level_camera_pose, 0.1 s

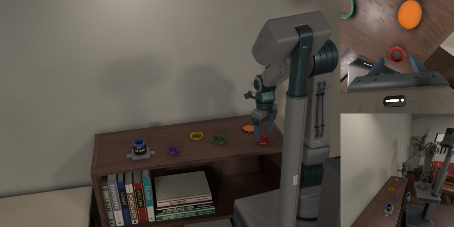R 310 830 1313, 0 100 -1, 74 1 67, 74. Base. Camera 870, -4 47 88, 100 8 0
R577708578500600499574501567074 B500500500

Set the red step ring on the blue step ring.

R577709578
